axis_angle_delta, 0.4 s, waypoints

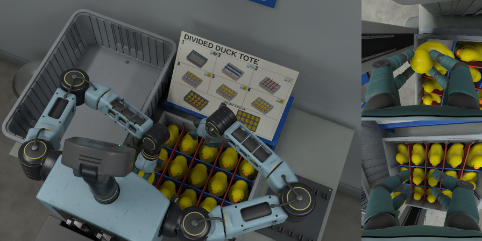R 403 -137 251, 10 24 -97, 2 -97 -24, 37, tips 19 -27 131, 19 27 131, -19 26 131, -19 -27 131. L 218 12 173, -33 14 -93, 94 2 -33, 24, tips 19 20 130, 19 -21 130, -19 -21 131, -19 21 131. Base. Camera -169 -322 1699, 37 18 -91, 40 -92 -1

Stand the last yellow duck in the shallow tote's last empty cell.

right position: 0.0 0.0 -0.1; rotation: -0.99 0.02 0.12 0.1; thumb: 0.0 0.0 0.0; index: 0.0 0.0 0.0; middle: 0.0 0.0 0.0; ring: 0.0 0.1 0.0
left position: 0.0 0.1 -5.1; rotation: -0.97 -0.24 -0.04 0.7; gripper: 1.0; thumb: -0.1 -1.0 -0.3; index: 0.2 1.7 -0.6; middle: 0.2 1.8 -0.7; ring: 0.2 -1.9 -0.7
base: 0.0 0.0 0.0
